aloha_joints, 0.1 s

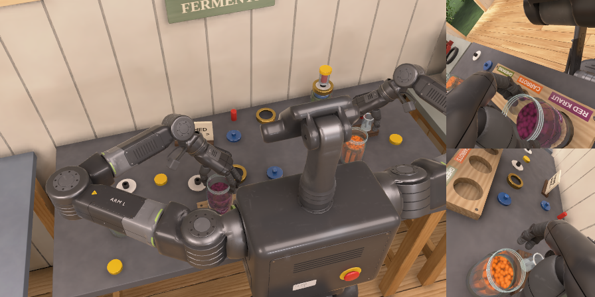R joints 62 78 -59 102 115 -71 -57, 400 -340 151, 0 1 -100, 27 96 1, 80, tips 15 -1 124, 24 94 125, 6 94 125, -10 41 66, -21 39 59. L joints 91 58 -91 123 121 -69 -60, 294 139 161, 0 1 -100, 48 88 0, 59, tips 16 -9 125, 24 -83 125, 7 -83 125, -10 -43 56, -22 -42 51. Torso joints 303. Base. Camera -426 250 1134, 65 -12 -75, -23 -97 -5
[1.594, 1.006, -1.584, 2.141, 2.105, -1.200, -1.047, 0.61, 0.016, -0.009, 0.125, 0.024, -0.083, 0.125, 0.007, -0.083, 0.125, -0.010, -0.043, 0.056, -0.022, -0.042, 0.051, 1.090, 1.358, -1.026, 1.773, 2.011, -1.247, -0.990, 0.83, 0.015, -0.001, 0.124, 0.024, 0.094, 0.125, 0.006, 0.094, 0.125, -0.010, 0.041, 0.066, -0.021, 0.039, 0.059, 0.303, 0.000, 0.000, 0.000]

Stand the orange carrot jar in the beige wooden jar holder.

[1.582, 1.001, -1.584, 2.149, 2.100, -1.192, -1.058, 0.46, 0.018, -0.041, 0.119, 0.023, -0.067, 0.123, 0.006, -0.066, 0.121, -0.010, -0.044, 0.056, -0.021, -0.041, 0.052, 1.089, 1.358, -1.025, 1.774, 2.011, -1.247, -0.991, 0.84, 0.015, -0.001, 0.124, 0.024, 0.094, 0.125, 0.006, 0.095, 0.125, -0.010, 0.040, 0.066, -0.021, 0.039, 0.059, 0.303, 0.000, 0.000, 0.000]
